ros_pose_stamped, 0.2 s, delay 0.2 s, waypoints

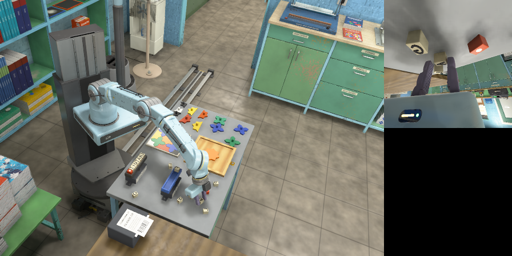R 840 47 24, 36 3 -93, -8 100 0, 30. Base. Camera 1369 -629 1140, -53 54 -65, 64 76 11
pose: {position: {x: 0.8399, y: 0.0472, z: 0.0237}, orientation: {x: -0.037, y: 0.982, z: 0.007, w: 0.183}}
gripper: {position: 0.0301}
base: {forward: 0.0000, left: 0.0000, turn_left: 0.000}

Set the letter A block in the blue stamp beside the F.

pose: {position: {x: 0.8397, y: 0.0470, z: 0.0236}, orientation: {x: -0.037, y: 0.983, z: 0.006, w: 0.181}}
gripper: {position: 0.0141}
base: {forward: 0.0001, left: -0.0004, turn_left: 0.000}
